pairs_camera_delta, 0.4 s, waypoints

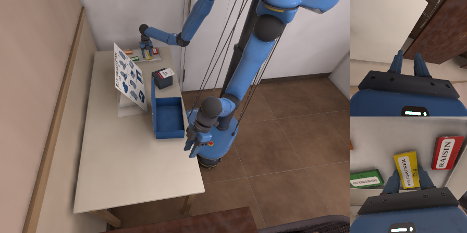R -232 -508 1589, -2 59 80, 91 -32 26, 49. L 63 146 801, -30 81 50, 47 58 -67, 32. Base. Camera 1002, 3 -59 -80

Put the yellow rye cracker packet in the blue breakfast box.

R: position x=+1 y=-4 z=-10 rotation rx=+0.2 ry=-0.4 rz=-0.3 grip=-3 | L: position x=+0 y=+0 z=+0 | base forward=+0 left=+0 turn_left=+0.0
